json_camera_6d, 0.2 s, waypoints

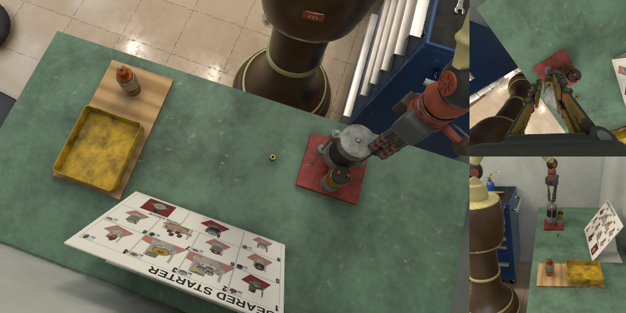R 330 -28 734, -2 28 96, -73 65 -20, 26. Base. Camera 1741, 1 -28 -96
{"arm": {"position": [0.330, -0.028, 0.734], "rotation": [0.680, 0.707, -0.194, -0.733, 0.650, -0.201], "gripper": 0.026}, "base": [0.000, 0.000, 0.000]}

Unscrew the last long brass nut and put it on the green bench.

{"arm": {"position": [0.330, -0.027, 0.734], "rotation": [0.668, 0.717, -0.198, -0.744, 0.639, -0.197], "gripper": 0.000}, "base": [0.001, 0.000, 0.000]}
